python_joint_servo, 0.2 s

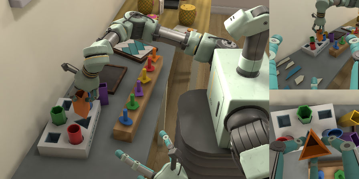R joints 103 19 -91 92 -144 120 -17, 589 -99 200, 37 -21 -91, -67 -74 -11, 36, tips 0 -27 146, 22 13 146, -23 13 146. L joints -32 64 57 144 -76 48 -101, 344 263 301, 63 -77 -14, -69 -63 35, 142, tips 0 82 147, 71 -41 147, -71 -41 147. Torso joints 402. Base. Camera 332 760 943, 4 -77 -64, -100 -4 -2
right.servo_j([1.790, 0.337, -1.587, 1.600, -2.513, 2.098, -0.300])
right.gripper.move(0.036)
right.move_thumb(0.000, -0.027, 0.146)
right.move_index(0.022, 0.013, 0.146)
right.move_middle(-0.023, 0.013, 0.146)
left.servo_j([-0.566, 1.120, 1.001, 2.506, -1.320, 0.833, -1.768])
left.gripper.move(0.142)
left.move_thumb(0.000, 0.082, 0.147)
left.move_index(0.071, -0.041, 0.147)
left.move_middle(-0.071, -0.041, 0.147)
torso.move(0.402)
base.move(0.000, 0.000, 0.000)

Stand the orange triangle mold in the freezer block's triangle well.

right.servo_j([1.730, 0.331, -1.598, 1.614, -2.536, 2.059, -0.250])
right.gripper.move(0.022)
right.move_thumb(0.000, -0.015, 0.141)
right.move_index(0.009, 0.004, 0.140)
right.move_middle(-0.009, 0.003, 0.139)
left.servo_j([-0.566, 1.119, 1.002, 2.506, -1.320, 0.834, -1.768])
